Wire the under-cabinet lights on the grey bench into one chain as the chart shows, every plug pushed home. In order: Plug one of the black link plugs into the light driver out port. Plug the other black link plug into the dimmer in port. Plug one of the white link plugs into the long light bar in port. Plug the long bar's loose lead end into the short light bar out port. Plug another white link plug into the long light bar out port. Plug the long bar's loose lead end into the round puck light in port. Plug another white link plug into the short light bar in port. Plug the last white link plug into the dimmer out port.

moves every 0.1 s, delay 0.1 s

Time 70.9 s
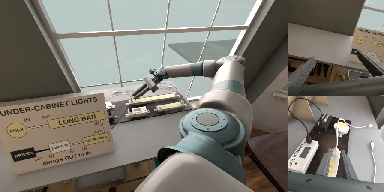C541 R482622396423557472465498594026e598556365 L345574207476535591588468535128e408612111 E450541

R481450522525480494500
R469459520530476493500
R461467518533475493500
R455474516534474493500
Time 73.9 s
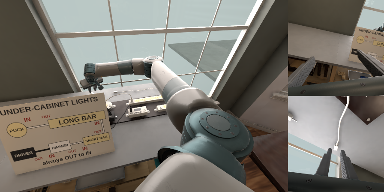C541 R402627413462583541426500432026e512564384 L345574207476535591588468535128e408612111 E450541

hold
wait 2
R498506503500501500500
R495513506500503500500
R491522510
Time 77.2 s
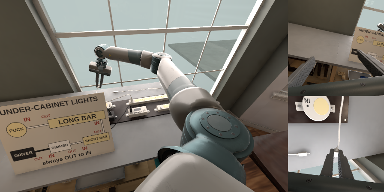C541 R420615410464593495407464502013e525561386 L345574207477535591588468535128e408612111 E450541

R536485471462522505500
R536489469461521505500
R535492467461520504500
R534496465460520503500
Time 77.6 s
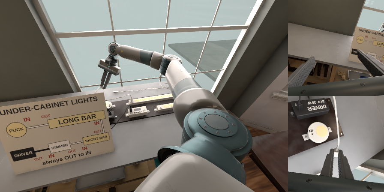C541 R431612401454583468414467538013e538565386 L345574207477535591588468535128e408611111 E450541

R531500464460519502500
R527506464462518501500
R521512466466516501500
R514520471472513500500e526518492
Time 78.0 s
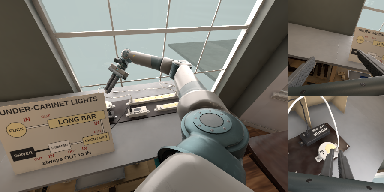C541 R439613390445565448425487564013e551571384 L345574207477535591588468535128e408611111 E450541

R509526476480509500500e516516494
R504526484488505500500
R502524490
R501515495498501500500
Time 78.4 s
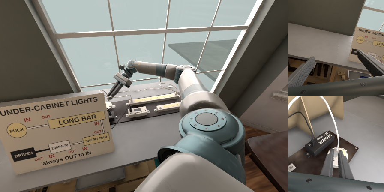C541 R441621384440555442430499571013e555575382 L345574207476535591588468535128e408612111 E450541

R501508498
hold
hold
hold
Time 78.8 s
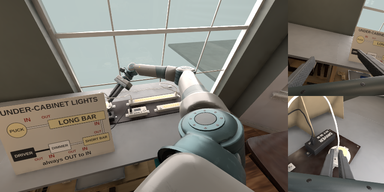C541 R441624383440555442430500572013e556577382 L345574207476535591588468535128e408612111 E450541

hold
hold
hold
R500502500
R499504500499500501500
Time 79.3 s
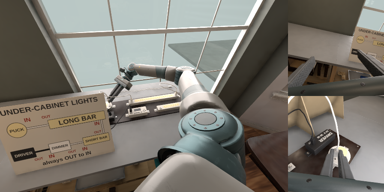C541 R441624383440555442430500572013e556577382 L345574207476535591588468535128e408612111 E450541

R499508500
R500510499
R500512499
R501512499
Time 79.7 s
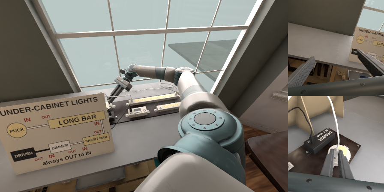C541 R441626383440554441430500572013e555579382 L345574207476535591588468535128e408612111 E450541

R501512500
R501513500
R501514500
R501515500501500499500
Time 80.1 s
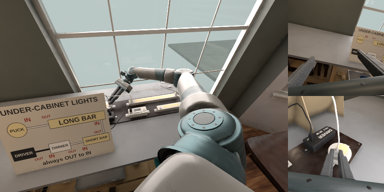C541 R440630384439553441430500572013e554581382 L345574207476535591588468535128e408612111 E450541

R501514499
hold
hold
hold
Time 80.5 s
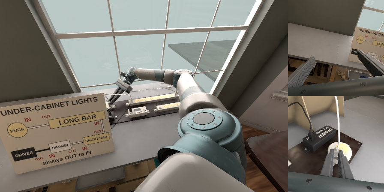C541 R440631384439552441430499572013e553581382 L345575208476535591588468535128e408612112 E450541

R501506500
R501500500
R501498500
hold
R501497500
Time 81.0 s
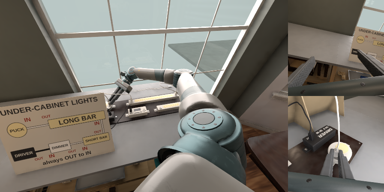C541 R440630384440554441430500571013e554581382 L345575208476535591588468535128e408612111 E450541

hold
hold
R501497500500500500513
hold
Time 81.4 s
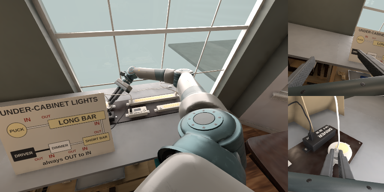C541 R441630383440554441430500572014e554580381 L345574207476535591588468535128e408612111 E450541

hold
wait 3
R502499500
R503497501
R505495504
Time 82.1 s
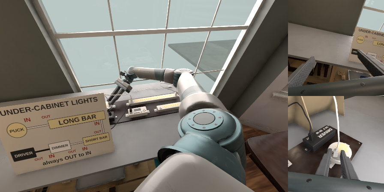C541 R441630384440554441430500572026e554580381 L345574207476535591588468535128e408612111 E450541

R511490510
R517483519
R525475532502501498500
R532470545504501495500
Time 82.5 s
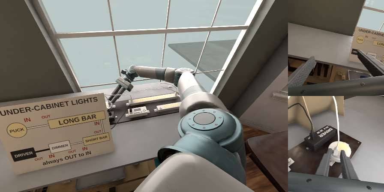C541 R443628386440554441430500572026e555579382 L345574207476535591588468535128e408612111 E450541

R539470555509502486500
R544473561515504478500e493463508
R549478563520506470500e491458508
R554482563523507466500
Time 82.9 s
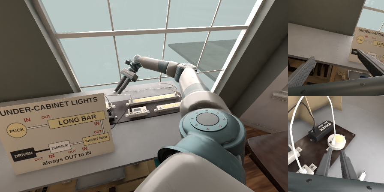C541 R455618404447568449432503573026e555568383 L345574207476535591588468535128e408612111 E450541

R561486561524509464500
R566490559525510464500
R572493556524511464500
R577496552524512464500
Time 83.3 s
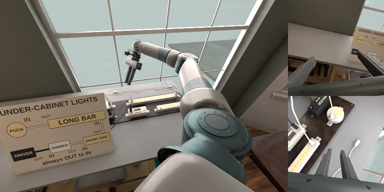C541 R474614423474592472441507580026e554558385 L345574207476535591588468535128e408612111 E450541

R581499547523513464500
R585502542522514465500
R588505535520515465500
R590508529519516465500
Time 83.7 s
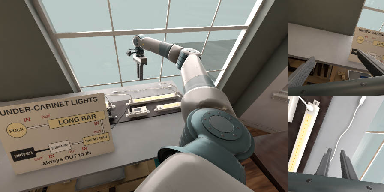C541 R498614437508600496456507589026e557555384 L345574207476535591588468535128e408612111 E450541

R591512521517517465500
R591516514516517466500e512505498
R586520506513515470500
R578524500510512476500
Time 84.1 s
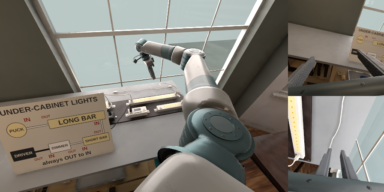C541 R522618444539592508472504596026e561556383 L345574207476535591588468535128e408612111 E450541

R563526497506507484500
R548525495503504491500
R529518496
R515510497
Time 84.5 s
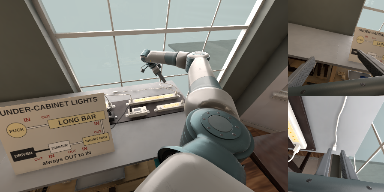C541 R544626444559580510483500599026e567558381 L345574207476535591588468535128e408612111 E450541

hold
R502500499
hold
hold
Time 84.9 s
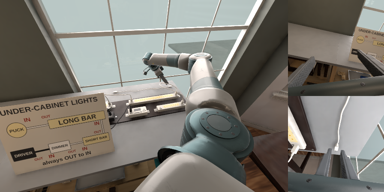C541 R547628443560580510484500599026e569559381 L345574207476535591588468535128e408612111 E450541

hold
hold
R499499499
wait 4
R505505500
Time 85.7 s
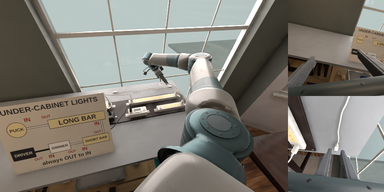C541 R547628443560580510484500599026e569559381 L345574207476535591588468535128e408612111 E450541

R511512502
R518520503
R521524504
R520524503
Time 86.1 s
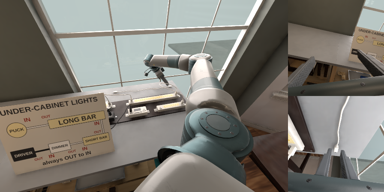C541 R550632444560580510484500599026e570560380 L345574207476535591588468535128e408612111 E450541

R517521502
R513515501
R510511500
hold
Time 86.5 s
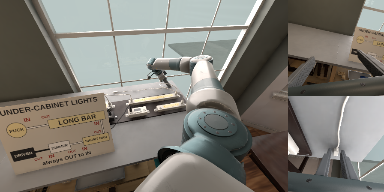C541 R556639445560580510484500599026e572562379 L345574207476535591588468535128e408612111 E450541

hold
hold
R501499500500500500474
hold
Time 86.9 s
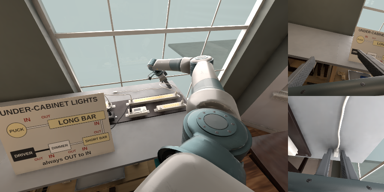C541 R556640445560580510484500599024e572562379 L345574207476535591588468535128e408612111 E450541

hold
hold
R500499499
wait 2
R498490498
R496479497
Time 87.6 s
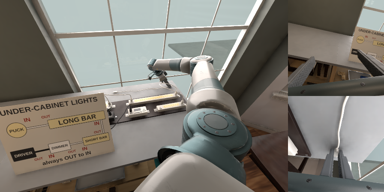C541 R556640445560580510484500599013e572562379 L345574207476535591588468535128e408612111 E450541

R492461494500499504500
R488447489499499509500
R482438483498499520500
R478435476497499530500
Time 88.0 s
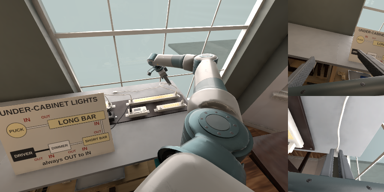C541 R553629443555583510483500598013e575559378 L345574207476535591588468535128e408612111 E450541

R475437469496499537500
R473439462495499541500
R471443455494500543500
R469445448493500543500
